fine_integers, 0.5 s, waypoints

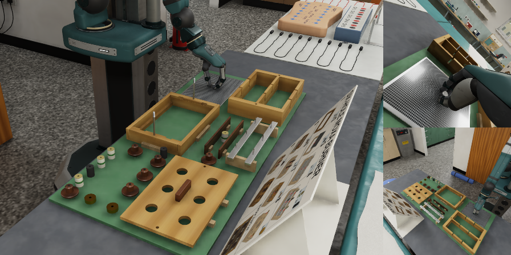R 55 475 30, 0 0 -100, 2 100 0, 8, tips 16 35 124, 24 58 126, 6 58 125. Base. Camera 1250 988 664, -76 -37 -53, -46 89 3
5486,47505,2952,277,31391,-22,759,1554,3505,12433,2388,5766,12562,639,5764,12532,0,0,0

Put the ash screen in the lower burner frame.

5545,47684,11369,253,31413,-9,0,1649,5109,11934,2186,4861,12286,559,4965,12156,-7,0,5
